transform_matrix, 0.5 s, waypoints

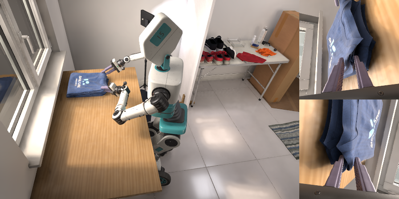R 638 -366 826, 79 36 -49, 46 17 87, 26. L 563 -147 826, 85 -35 -38, -46 -16 -87, 25. Base. Camera 0 1102 1951, 9 -73 -68, -98 -17 5
right matrix: -0.399 0.459 0.794 0.638 0.916 0.170 0.362 -0.366 0.032 0.872 -0.488 0.826; gripper: 0.026
left matrix: -0.245 -0.457 0.855 0.563 -0.923 -0.159 -0.350 -0.147 0.296 -0.875 -0.383 0.826; gripper: 0.025
base: 0.000 0.000 0.000

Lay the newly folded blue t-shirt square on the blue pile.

right matrix: -0.504 0.457 0.733 0.559 0.858 0.165 0.487 -0.401 0.102 0.874 -0.475 0.835
left matrix: -0.243 -0.460 0.854 0.482 -0.924 -0.157 -0.348 -0.114 0.295 -0.874 -0.387 0.834; gripper: 0.026
